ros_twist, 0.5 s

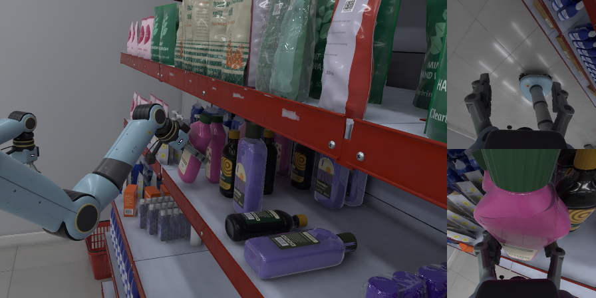R 731 -345 1228, 79 -24 -57, -45 -86 -25, 74. L 615 241 1033, 0 0 -100, 0 -100 0, 104. Camera -275 -827 1546, 90 36 -26, 38 -92 7

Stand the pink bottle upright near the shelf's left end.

right_twist: {linear: {x: 0.078, y: 0.043, z: -0.017}, angular: {x: -0.46, y: 0.07, z: 0.02}}
right_gripper: {position: 0.064}
left_twist: {linear: {x: 0.000, y: 0.000, z: 0.000}, angular: {x: 0.00, y: 0.00, z: 0.00}}
left_gripper: {position: 0.104}
